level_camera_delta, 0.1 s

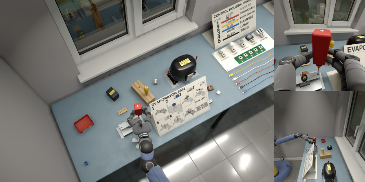R -53 1403 551, -18 34 92, 98 0 20, 36, tips 0 -28 176, 15 31 178, -15 30 178. Base. Camera 1642, -4 89 45, 100 4 0

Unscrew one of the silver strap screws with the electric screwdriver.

R500507500499500500485t500529487i500475492m500477492 B500500500
